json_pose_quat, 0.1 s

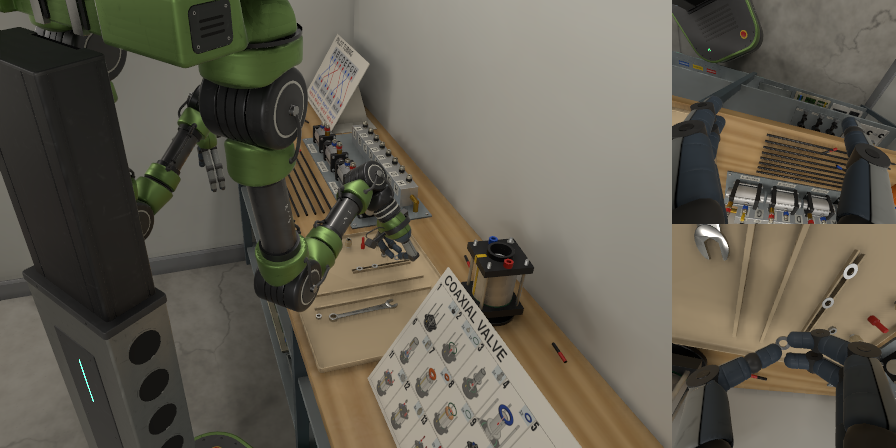R 535 -218 935, 29 0 -96, 15 99 5, 3, tips 0 -11 129, 12 12 131, -12 7 130. L 413 320 1041, 0 0 -100, 42 91 0, 126, tips 0 75 145, 12 -74 147, -12 -74 147. Base. Camera -461 -785 1780, 66 51 -55, 61 -79 1
{"right": {"position": [0.535, -0.218, 0.935], "rotation": [0.147, 0.077, 0.986, 0.013], "gripper": 0.003, "thumb": [0.000, -0.011, 0.129], "index": [0.012, 0.012, 0.131], "middle": [-0.012, 0.007, 0.130]}, "left": {"position": [0.413, 0.320, 1.041], "rotation": [0.001, 0.216, 0.976, 0.000], "gripper": 0.126, "thumb": [0.000, 0.075, 0.145], "index": [0.012, -0.074, 0.147], "middle": [-0.012, -0.074, 0.147]}, "base": [0.000, 0.000, 0.000]}

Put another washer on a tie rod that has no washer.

{"right": {"position": [0.526, -0.233, 0.945], "rotation": [0.222, 0.242, 0.943, 0.051], "gripper": 0.000, "thumb": [0.000, -0.008, 0.128], "index": [0.012, 0.007, 0.129]}}
